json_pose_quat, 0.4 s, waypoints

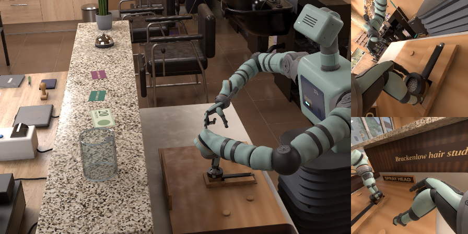R 433 -180 908, 4 82 -57, 100 -5 0, 49, tips 12 -3 104, 13 81 106, 6 36 63. L 497 30 839, 0 0 -100, 44 90 0, 35, tips 14 -7 105, 13 -72 105, 5 -37 54. Camera 950 1541 1853, -18 -88 -45, -98 21 -3
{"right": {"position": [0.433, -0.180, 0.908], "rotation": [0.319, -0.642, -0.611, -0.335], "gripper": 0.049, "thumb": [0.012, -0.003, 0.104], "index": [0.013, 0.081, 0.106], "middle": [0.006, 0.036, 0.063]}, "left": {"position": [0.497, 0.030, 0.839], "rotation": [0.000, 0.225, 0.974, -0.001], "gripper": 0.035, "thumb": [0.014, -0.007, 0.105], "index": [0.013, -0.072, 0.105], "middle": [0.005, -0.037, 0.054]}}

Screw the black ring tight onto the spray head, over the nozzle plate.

{"right": {"position": [0.433, -0.181, 0.908], "gripper": 0.050}, "left": {"rotation": [-0.003, 0.369, 0.930, 0.000], "gripper": 0.020, "thumb": [0.013, -0.023, 0.103], "index": [0.014, -0.055, 0.103], "middle": [0.005, -0.037, 0.053]}}
